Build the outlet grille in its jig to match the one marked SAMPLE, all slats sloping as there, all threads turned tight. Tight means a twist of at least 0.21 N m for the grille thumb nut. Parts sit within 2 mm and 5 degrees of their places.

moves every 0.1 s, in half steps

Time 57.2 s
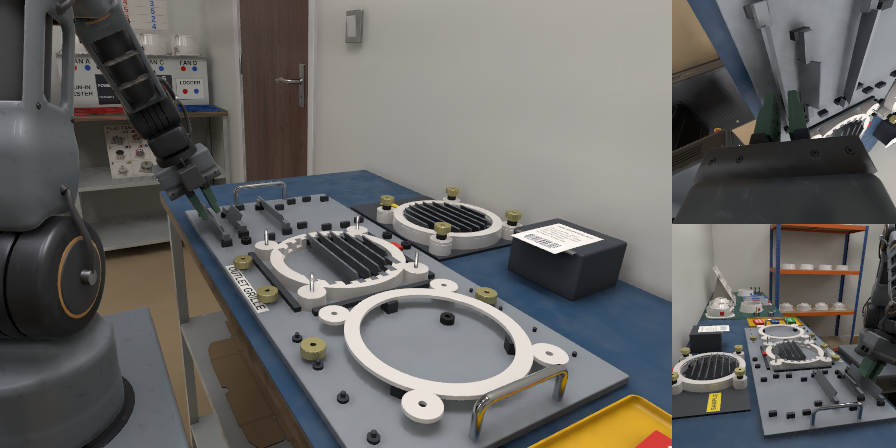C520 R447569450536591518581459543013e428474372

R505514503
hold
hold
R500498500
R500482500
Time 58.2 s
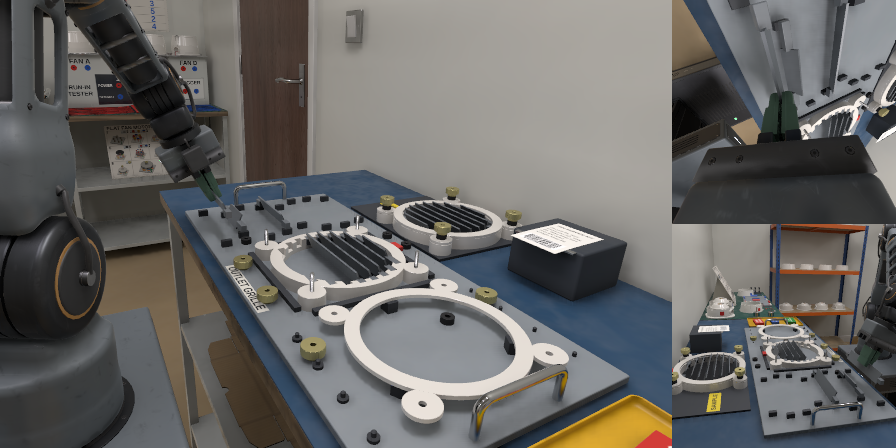C520 R451560448536591518581459543002e429472366

R574492441
R585498434
R590500430500500500500
R590500430
R589500428
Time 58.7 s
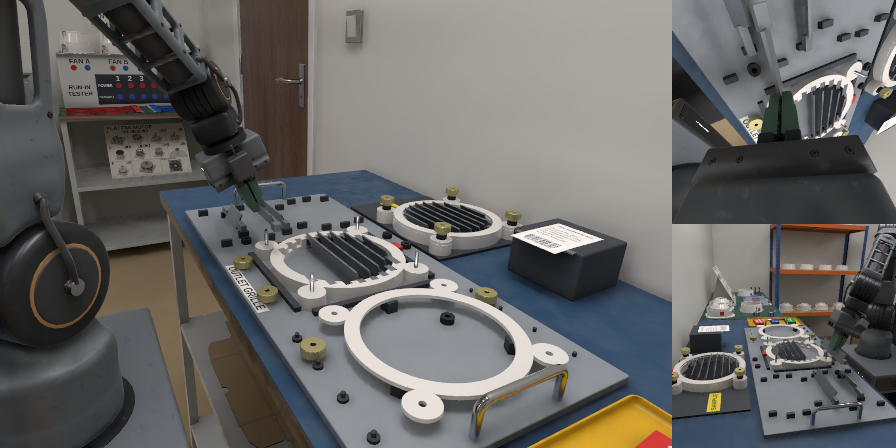C520 R471559432535592519581460543002e430470352

R590500430
R588500431
R581502435
R563512451
R543522468
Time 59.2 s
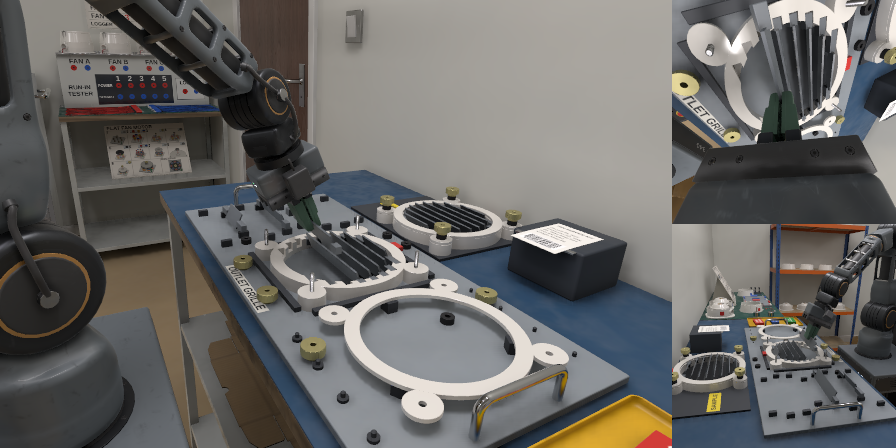C520 R494560412535592519581460543002e430470349

R521530484
R506532495
R500524500
R500512500
hold
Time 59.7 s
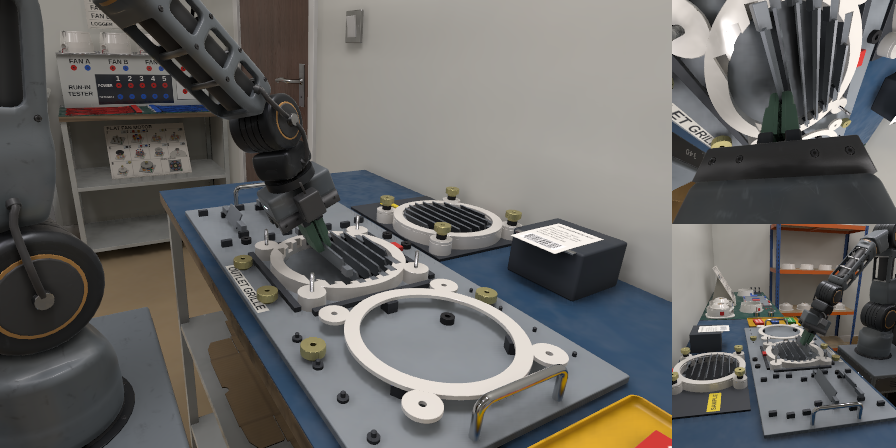C520 R497567410536592518581460543002e433470352

hold
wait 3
R500502500
R498504501
R498508501
R500510500
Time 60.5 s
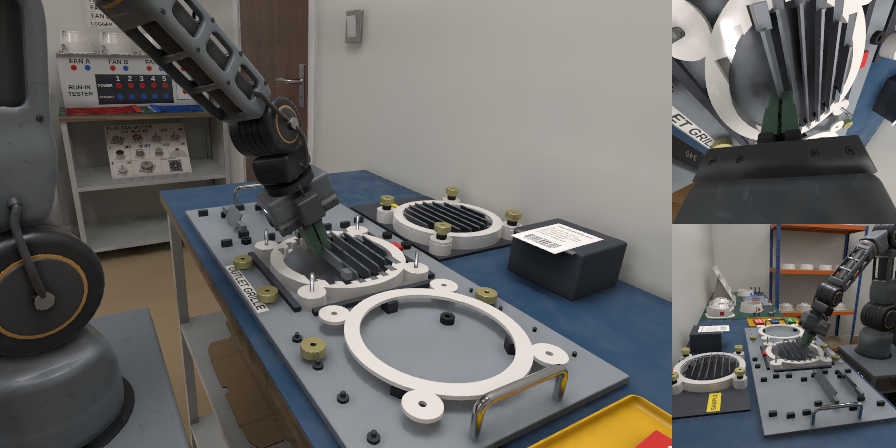C520 R497568411536592518581460543002e433470352

R500510500
R500510500
R500510500
R500510500
R500510500
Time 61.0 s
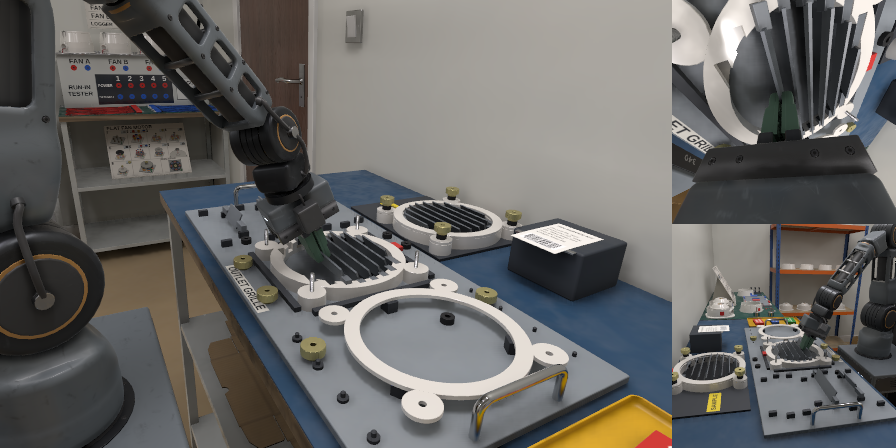C520 R497571411536592518581460543002e435471354

R500512500
R500508500
hold
R500502500
hold
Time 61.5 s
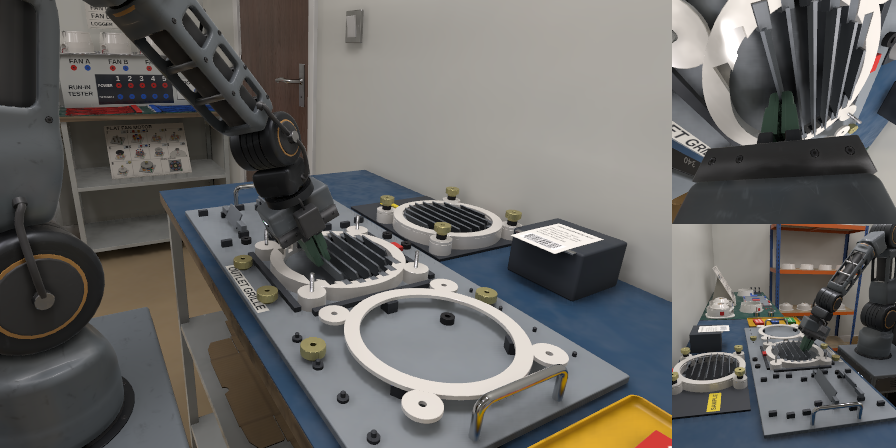C520 R497572411536592518581460543002e436471355

hold
R500500500500498500510
R500500500500498500508
hold
hold
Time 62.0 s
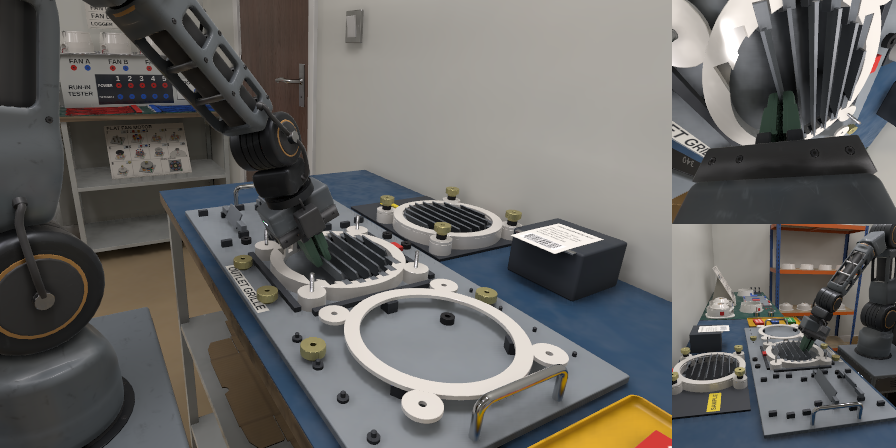C520 R497572411536592518580460544008e436471355

hold
hold
R497492500
R492476497
R489460496
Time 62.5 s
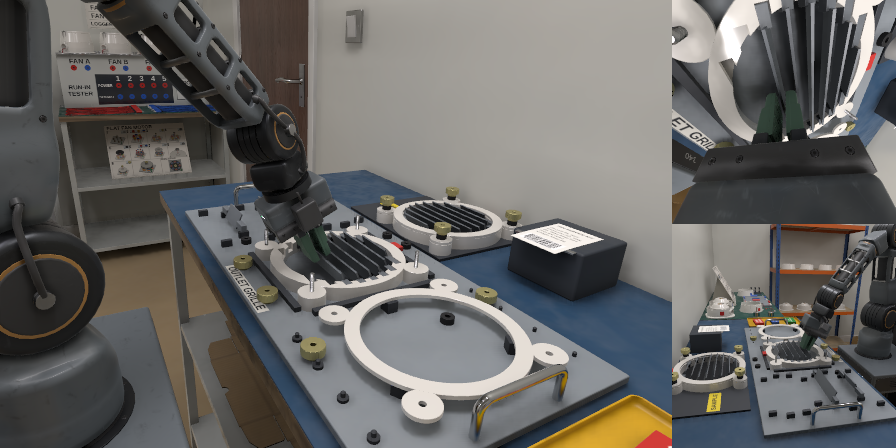C520 R496570410536592518580460544009e434470353

R492454499
R489460518498500501504
R478474545
R465488573500502500500
R457498591
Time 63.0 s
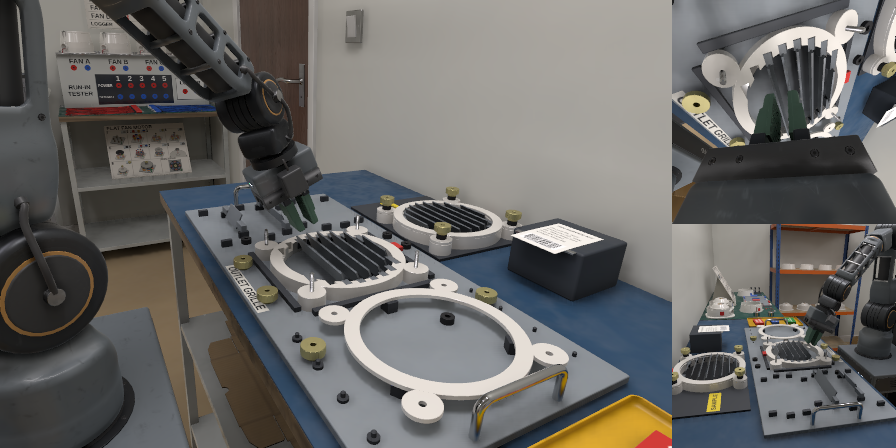C520 R490561422536592518581460543013e432470352

R452502600
R452502603
R449502603
R449502603
R453504599
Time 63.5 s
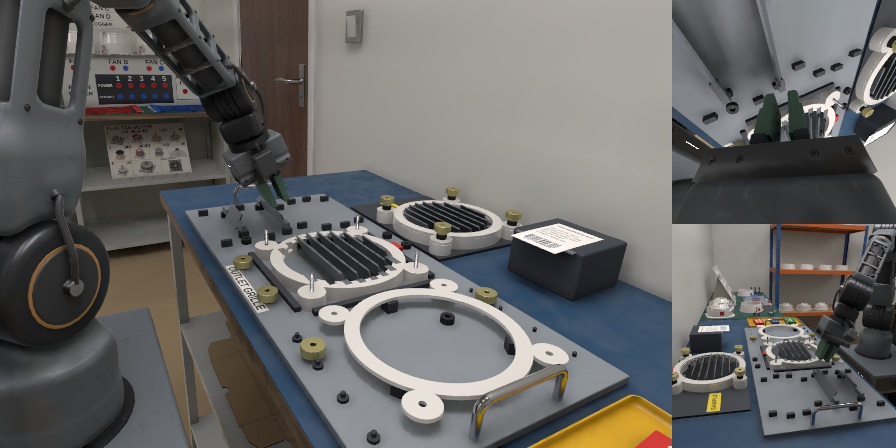C520 R476562450536592517581460543013e436473369

R460506588
R468512567
R482520540
R493520517
R498514504
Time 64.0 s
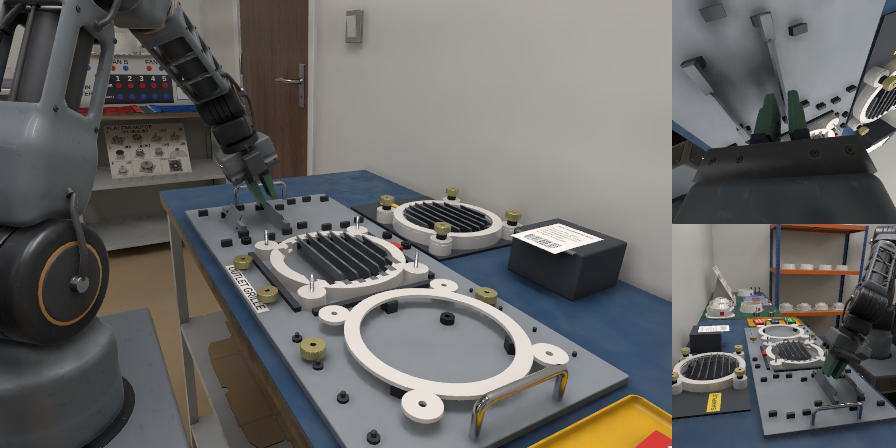C520 R471566463536592518581460543013e436478382

R500506500
R500502500
hold
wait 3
R504510502
R508522503503500500500
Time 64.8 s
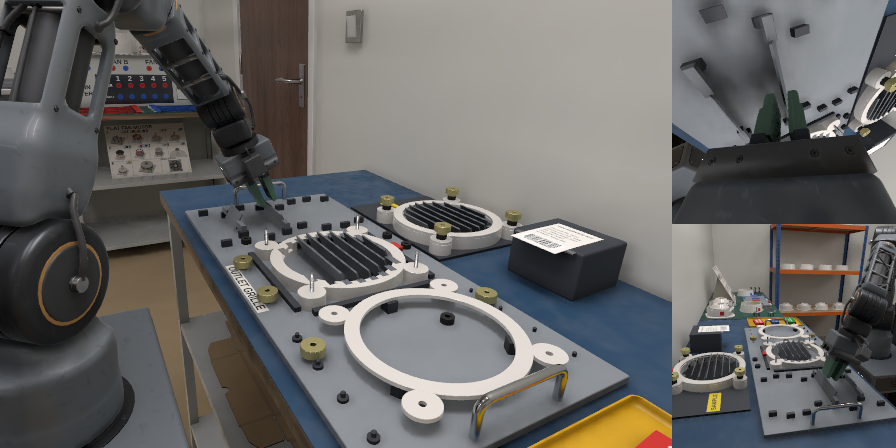C520 R471567463536592518581460543013e436479383

R510524505
R508520503500500500487
R505512503
hold
hold
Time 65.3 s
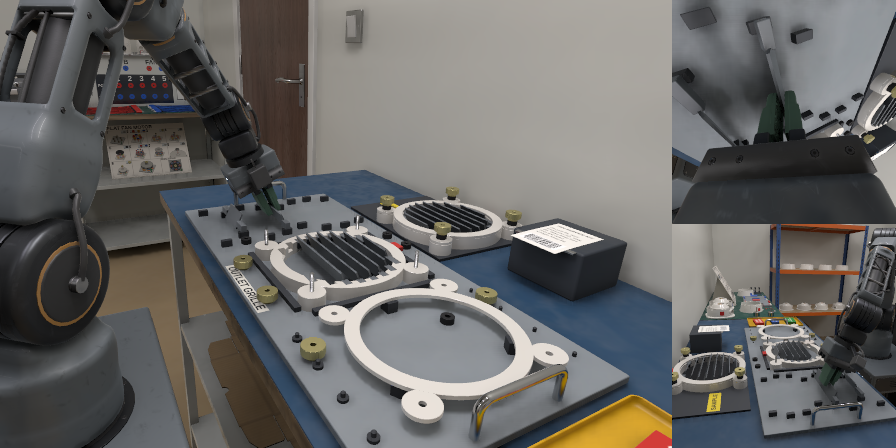C520 R473571464536591519581460543003e438480385

hold
hold
R500496500
R500478500
R500458497
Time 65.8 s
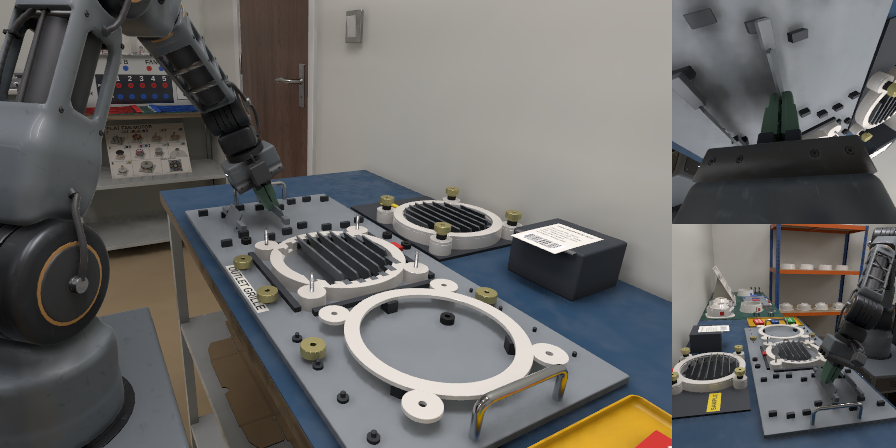C520 R473568464536592519581460543002e437480384

R503448492
R508450482
R517468453
R528486420
R538494398
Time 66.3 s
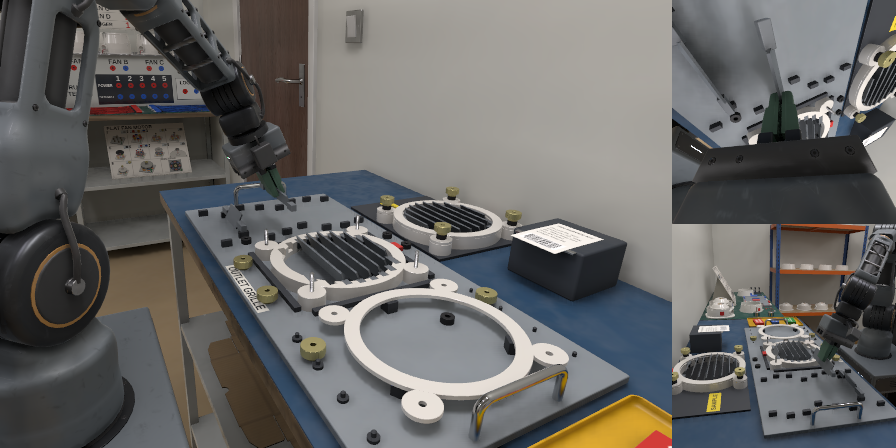C520 R476559453536591519581460543002e436474372

R543498388
R543500385
R543500385
R542500387
R542502392
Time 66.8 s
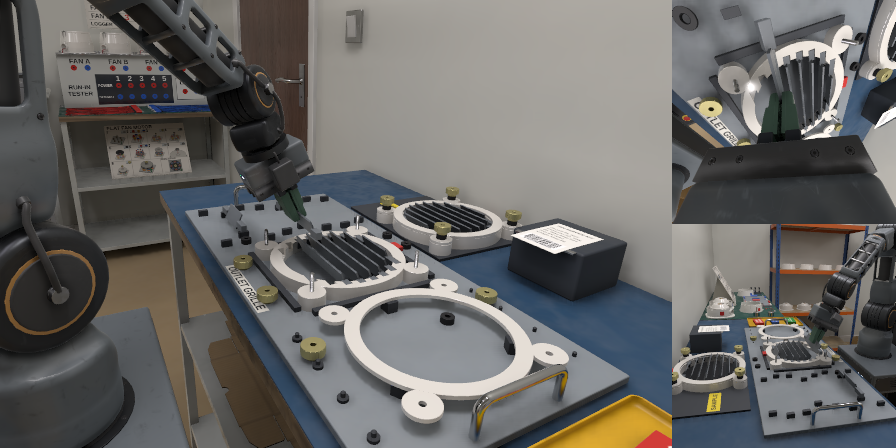C520 R487559422535592519581460543002e431470351

R533510413
R524520439
R514530467
R505534490
R500524500
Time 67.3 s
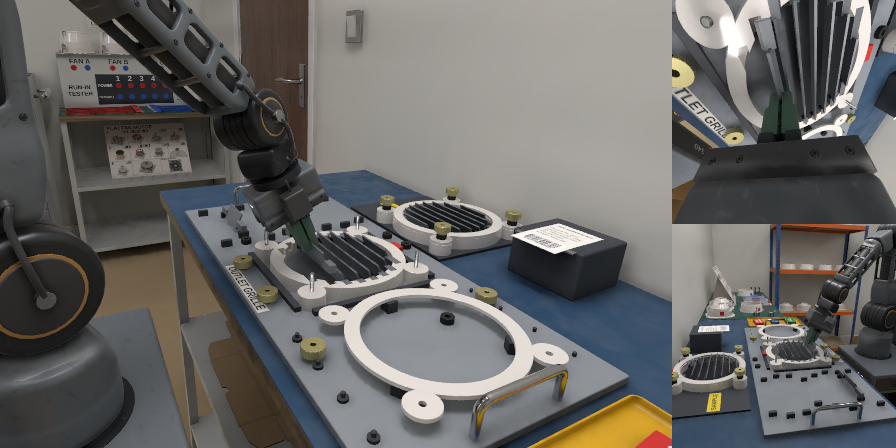C520 R493565408535592519581460543002e429470348

R500512500
hold
hold
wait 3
R501502502
R501506502500498500500
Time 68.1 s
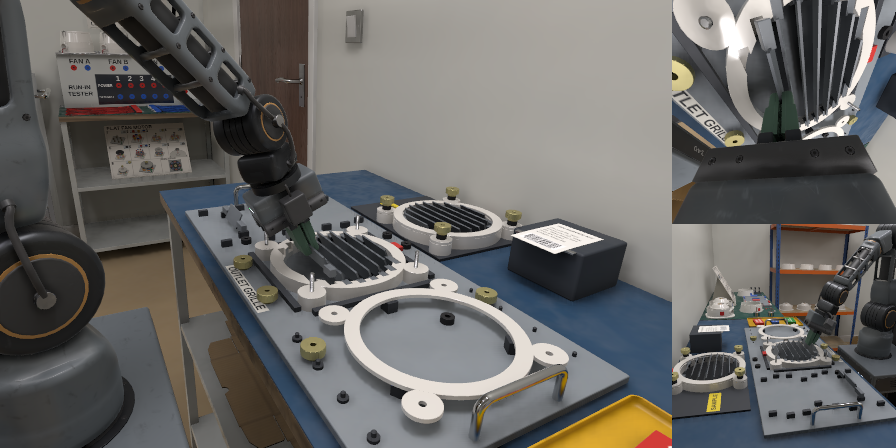C520 R493567408536592519581460543002e430470349

R501508502
R500510500
R500510500
R500510500
R500510500
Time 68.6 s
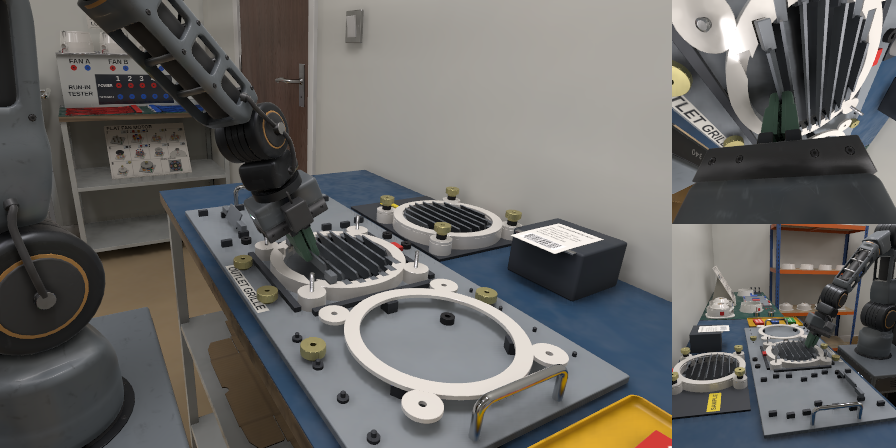C520 R493570408535592519580460544002e431470350

R500512500
R500512500
R500510500
R500508500
hold
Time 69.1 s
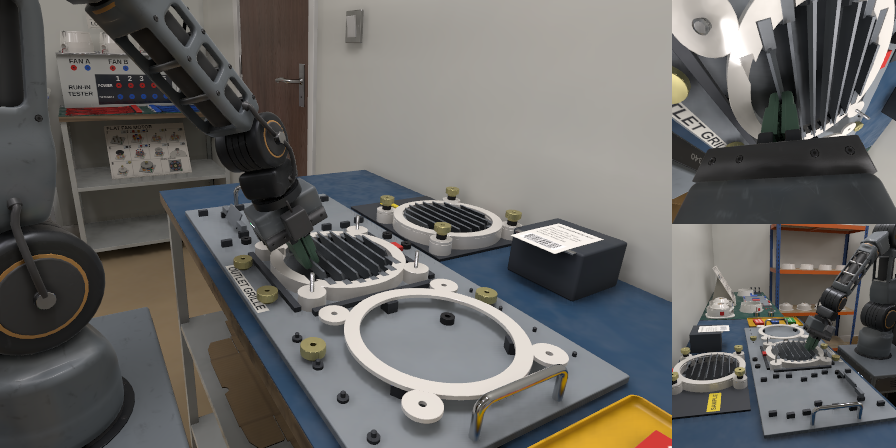C520 R493572408535592519580460544002e433470352

hold
R500500500498500501510
R500500500498500501508
hold
hold
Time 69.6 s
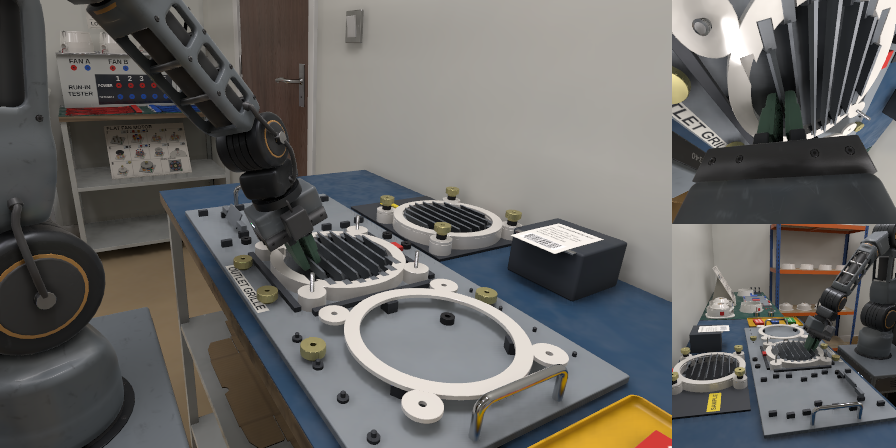C520 R493573408535592518581461544011e433470352

R499498498
R495484497
R490468495
R490456498
R490454506498500504504
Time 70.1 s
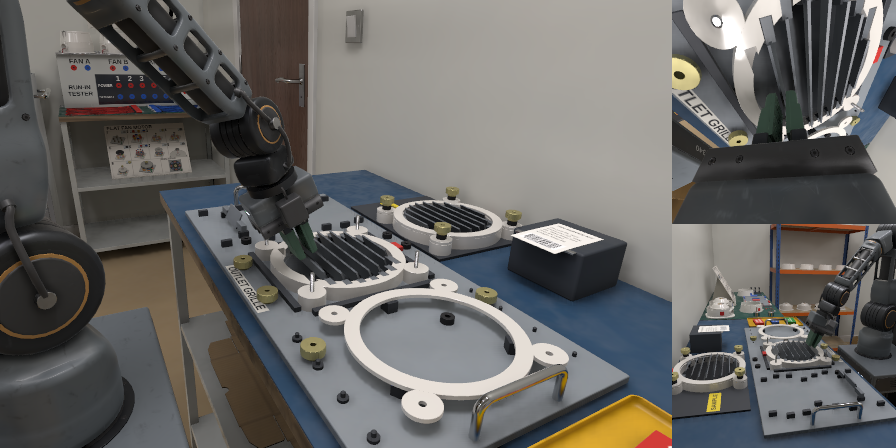C520 R491566408535592518581460544009e429470347

R478466530493500514500
R464484553488500523500
R449498576482500531500
R440502589480500538500
R435504596477500541500
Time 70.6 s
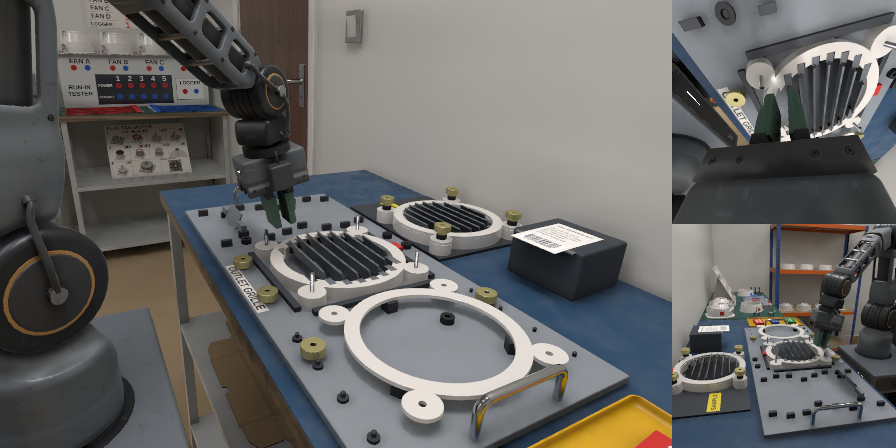C520 R480562423513599507587486547013e435471357

R434504595477500541500
R434504595479500542500
R435504593479500542500
R441504588480500538500
R449508576484502533500
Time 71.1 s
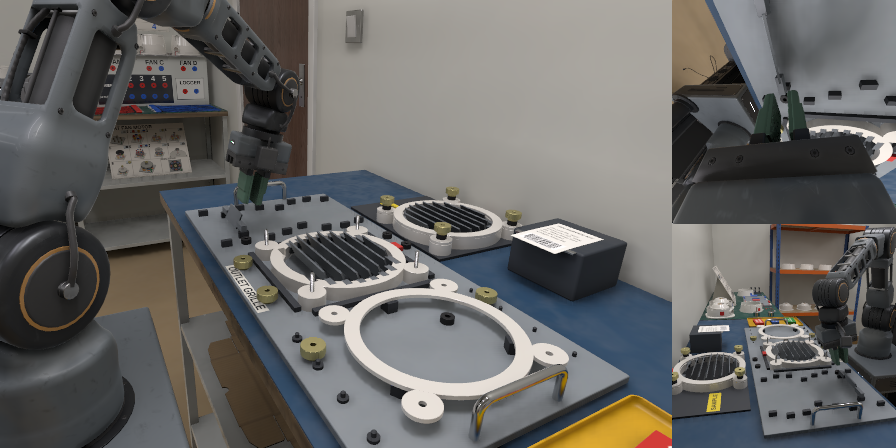C520 R463562449476596486585528545013e444481384

R465516549488502523500
R483522526495500512500
R494518511
R498512504
hold
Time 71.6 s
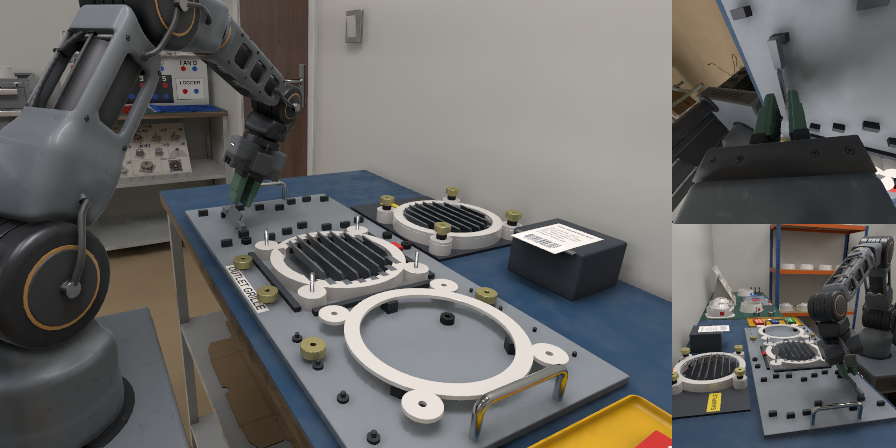C520 R458566456465592481581540543013e446487393

hold
hold
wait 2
R497506497498500501500
R495514494
R493516495
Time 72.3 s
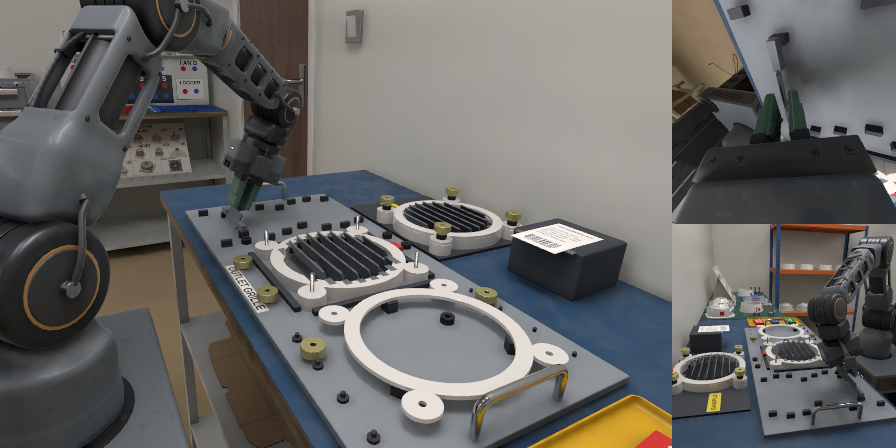C520 R458568456465591481581540543013e446487394

R495514497500500500487
R496510498
hold
hold
hold
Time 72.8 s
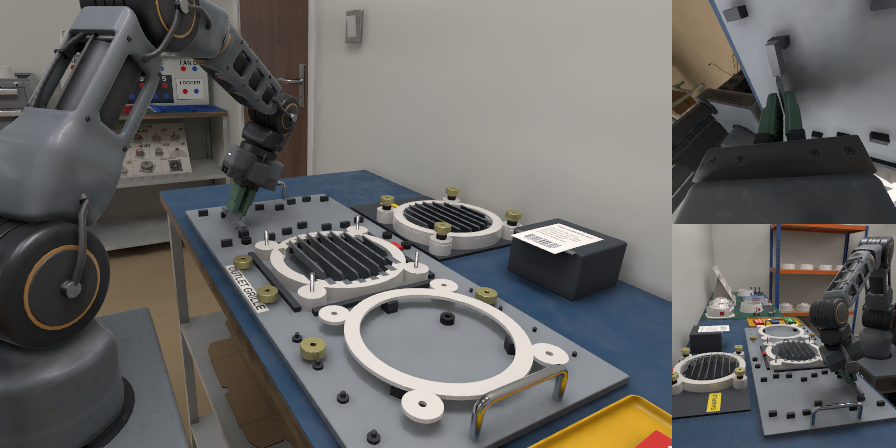C520 R457570455465591481581540543003e446488394

hold
R502496499
R502478499
R500458500500502500500
R502448496497508497500
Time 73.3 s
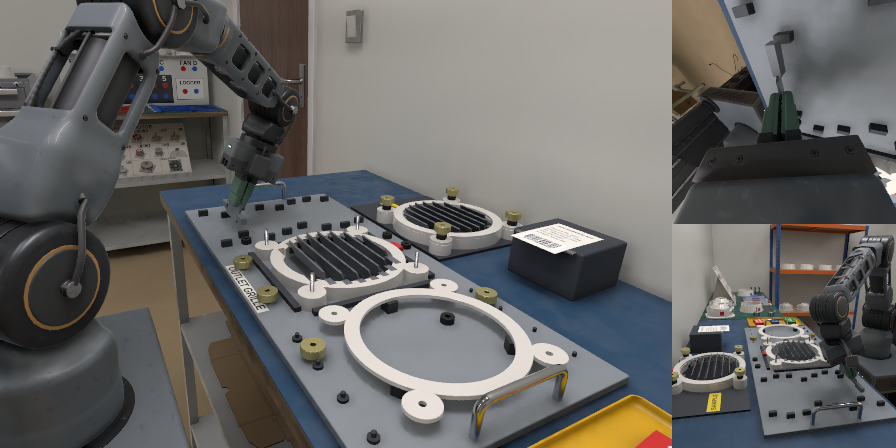C520 R457565455465592481581540542002e446486392

R506452489496516493500
R516468476493540482500
R524486463488564474500
R527496455486576472500
R529500454488578471500
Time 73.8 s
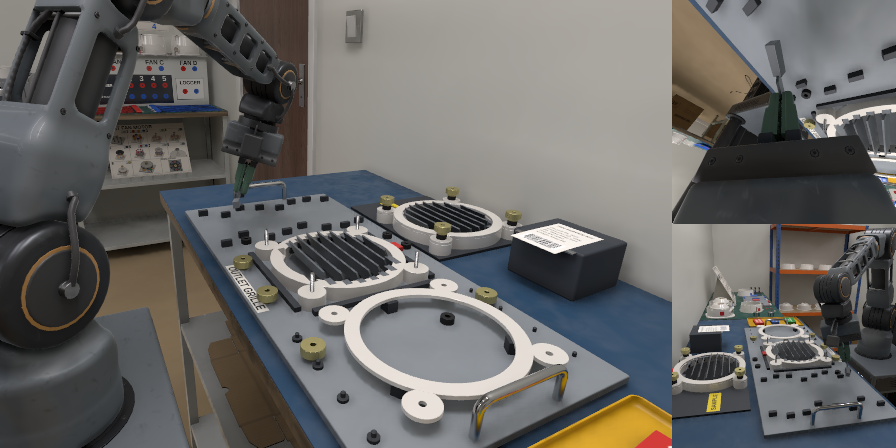C520 R461558448474596487597526499002e443479382

R530500455491580471500
R530500455495582473500
R529500454499582474500
R529500454500582476500
R529498454504582478500
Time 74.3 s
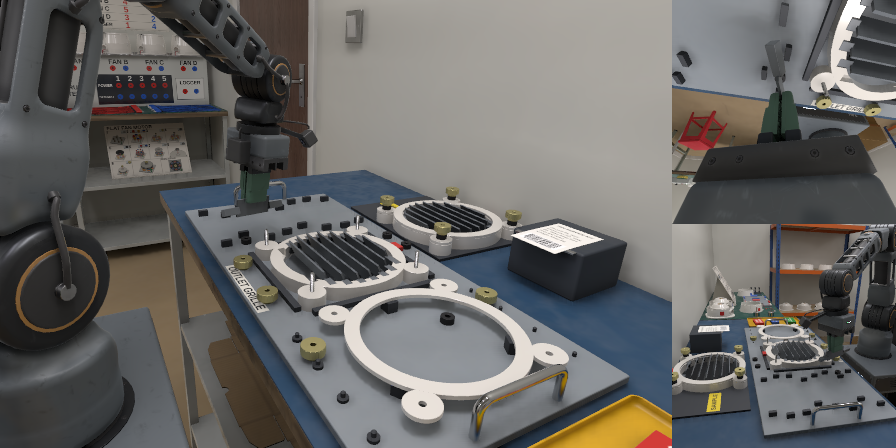C520 R469558435493600496571502429002e439473368

R530498455509582479500
R527500455511584482500
R527500455512584484500
R530498455515582484500
R530498455519582486500
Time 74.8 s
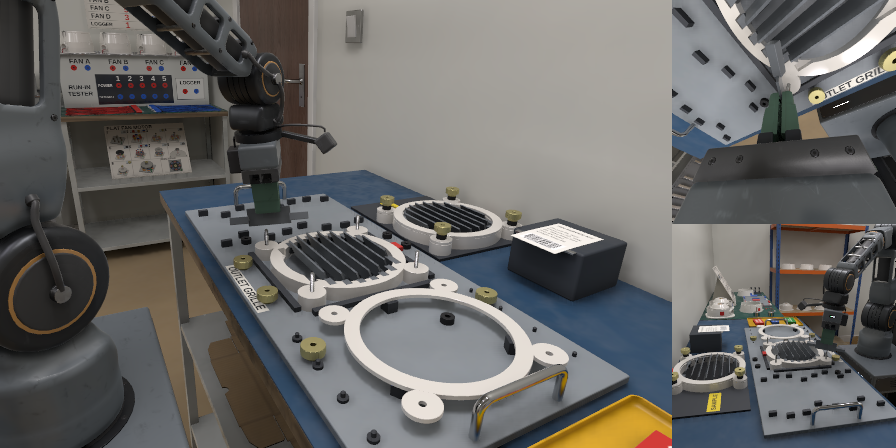C520 R477558422511599506500506400002e433471355

R529500454522582489500
R529498454525582489500
R529498454527580492500
R527500455530578492500
R524508461529570494500
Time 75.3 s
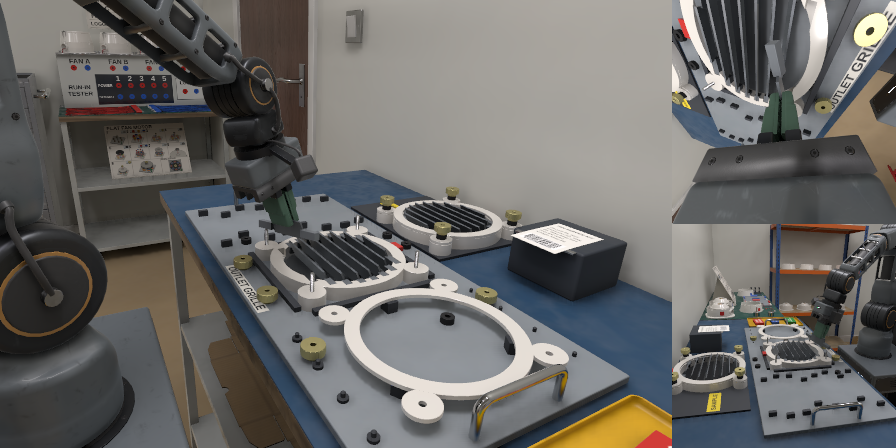C520 R485558410529595515433531433002e425470343

R521518469526556496500
R513530481514532498500
R505534493504510499500
R500524500
R500512500
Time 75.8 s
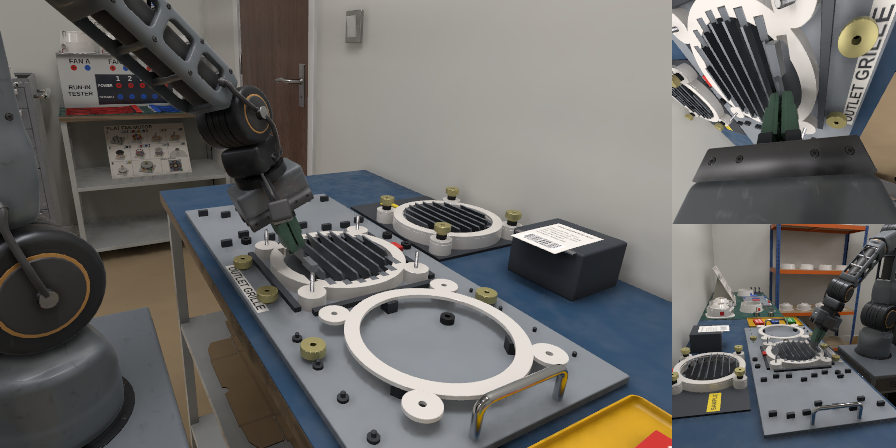C520 R488565405535592518419539457002e425470343

hold
hold
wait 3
R500502500
R500506500
R500510500501500502500
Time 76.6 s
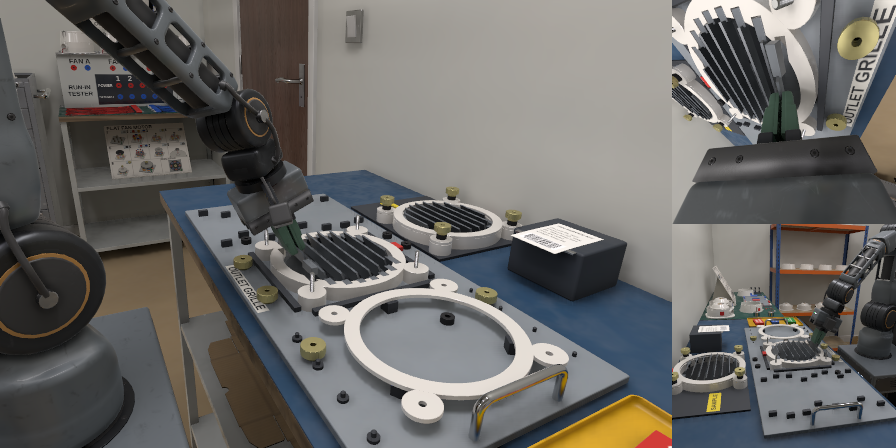C520 R488566405535592518419539457002e426470344

R500512500
R500510500
R500510500
R500510500
R500510500
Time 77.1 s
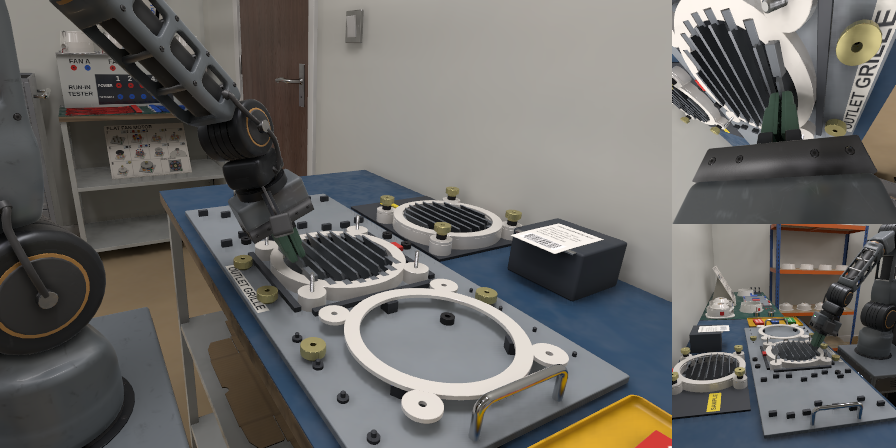C520 R488569405534592519419539457002e427470346

R499510498
R499512498
R500508500
hold
hold
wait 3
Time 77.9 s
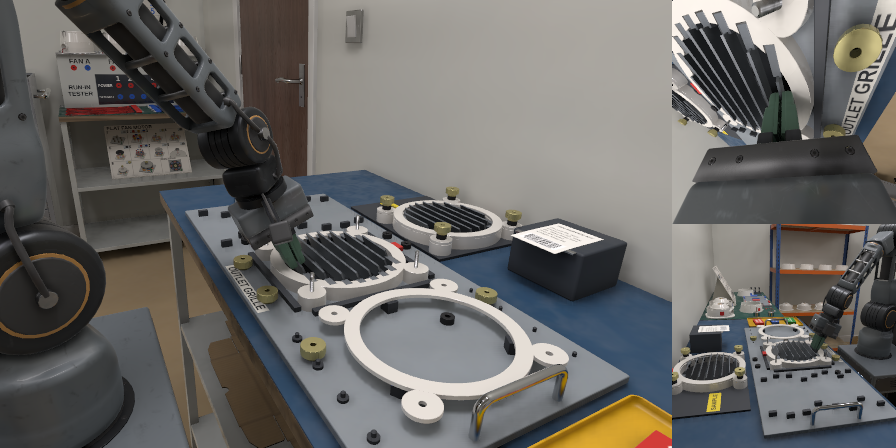C520 R488571405535592518419539457002e428470347

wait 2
R500500500500500500510
R501500502502500499507
hold
R498500501500500500500
hold
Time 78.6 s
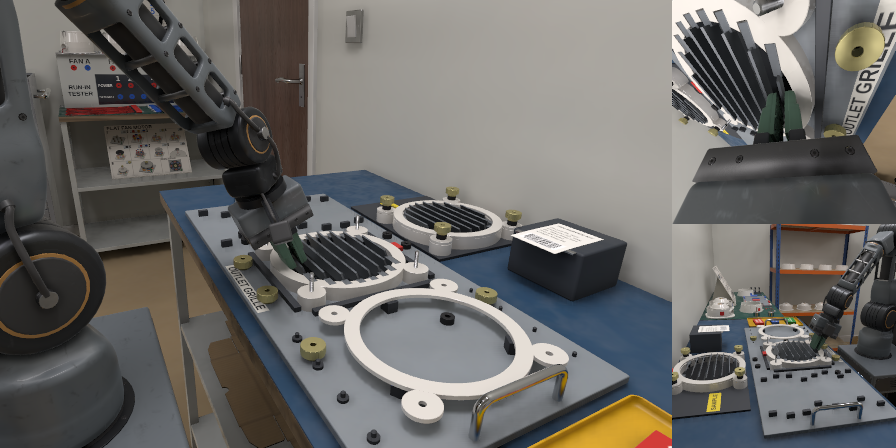C520 R488571406535592519419540457007e428470347

hold
R499494498
R493478495
R491464492500500500524
R501458492498500501500
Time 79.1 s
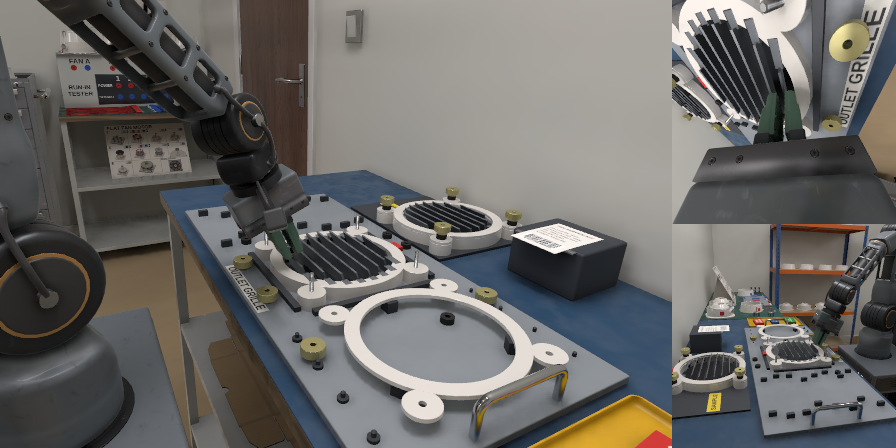C520 R486565404535592519419540457007e425470343

R524464487498500504500
R557480474495500510500
R583494462492500512500
R599502456490500516500
R607502452490500516500
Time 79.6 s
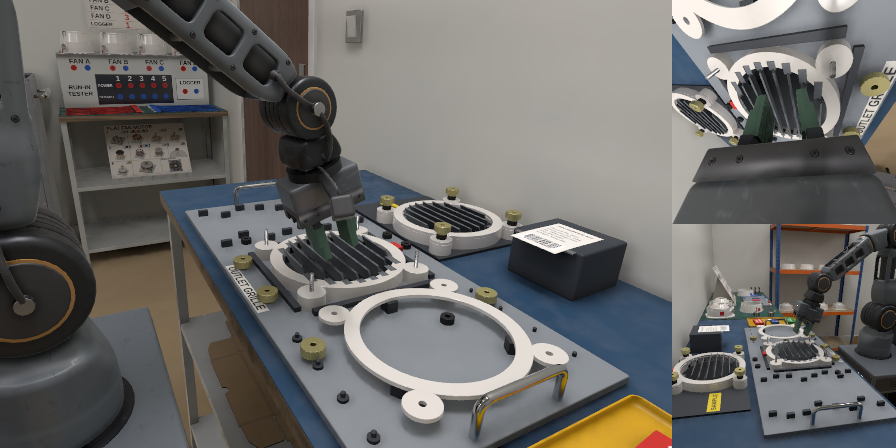C520 R506561395524596513415527455031e430470348

R610504450490500516500
R611504448490500516500
R611504448490500516500
R610504450489500515500
R608504451488500516500
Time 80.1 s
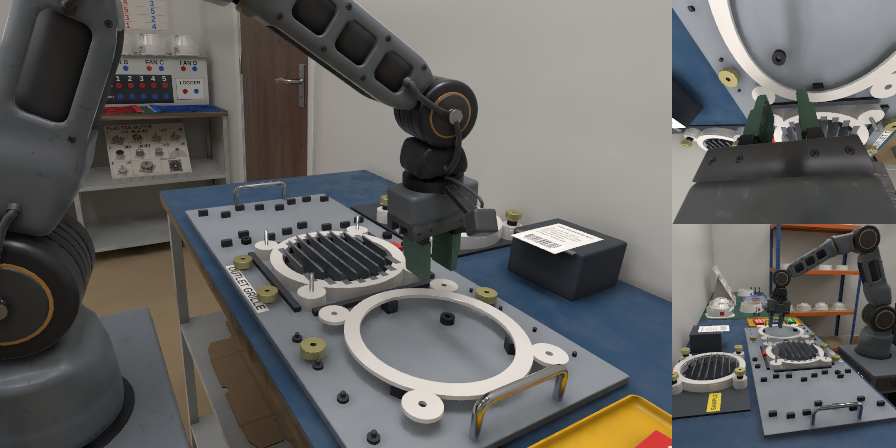C520 R533562383509599506412511453031e455475356

R602506453489500515500
R583514462492502512500
R559522473494502508500
R531530487495500504500
R509530495
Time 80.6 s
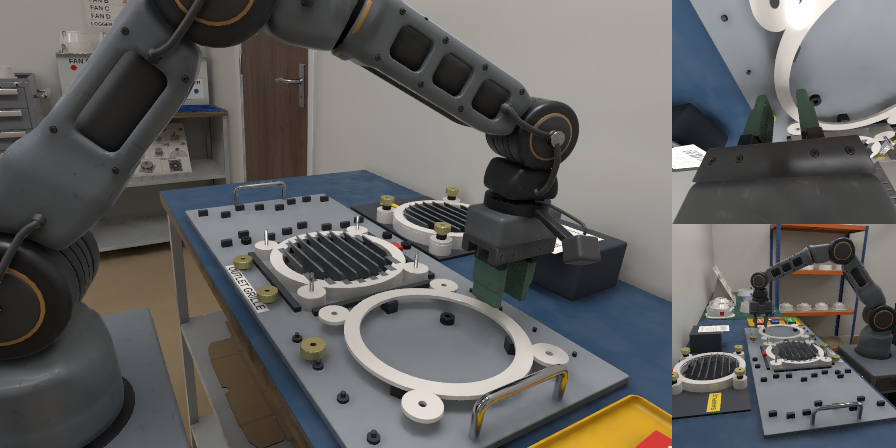C520 R552567373498600500412498453031e475486358

R500520500
R500510500
hold
hold
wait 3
R498508501
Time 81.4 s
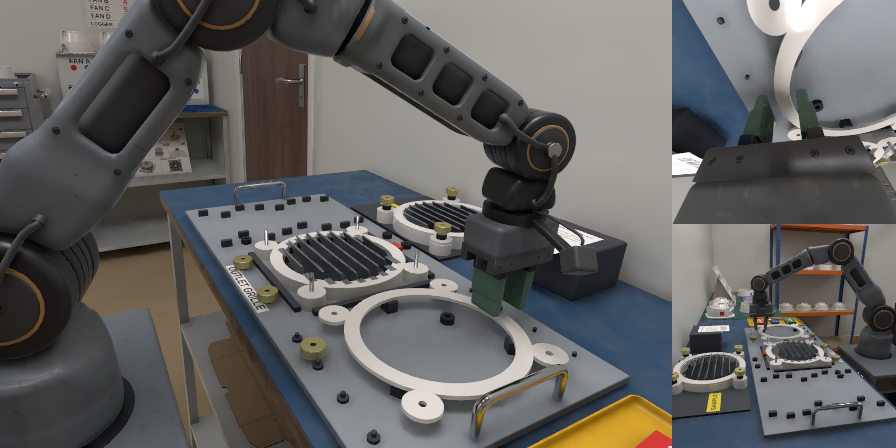C520 R552569373499600500412499453031e476487358

R498516501
R500518500499500498500
R499516498499500498469
R500510500
R500504500
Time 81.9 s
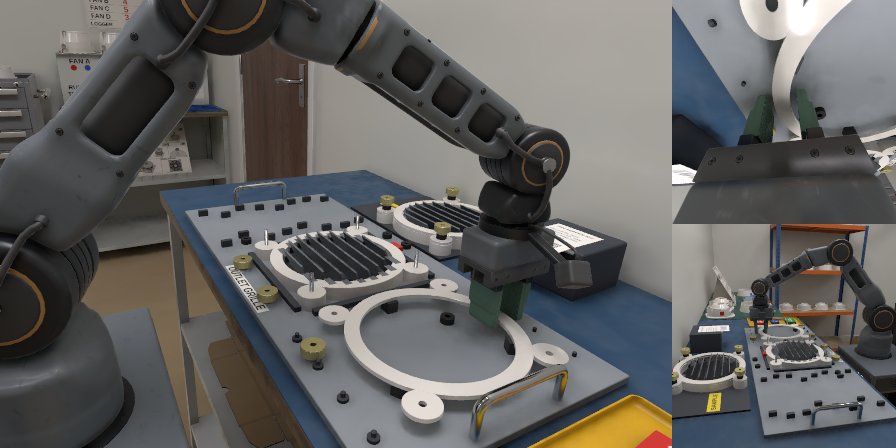C520 R552573374500600499412499453029e477487358

hold
hold
hold
R500496500
R500476500
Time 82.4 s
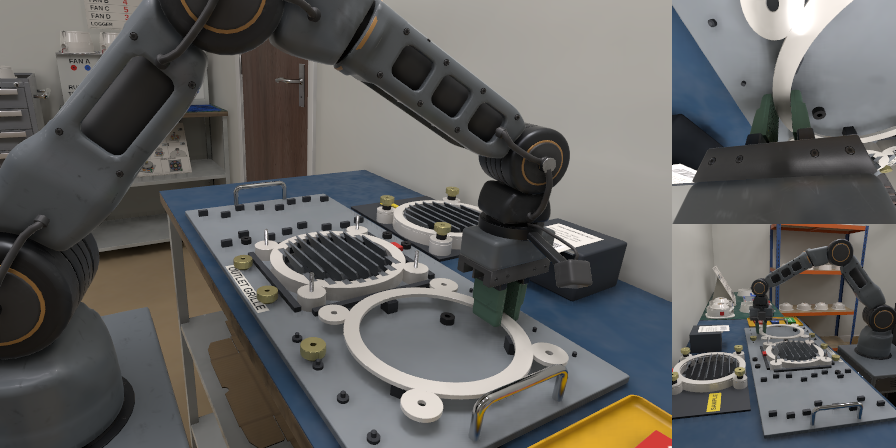C520 R552573373500600499412499453019e477487358

R498456501
R495450507
R489456520
R474472552
R457486582
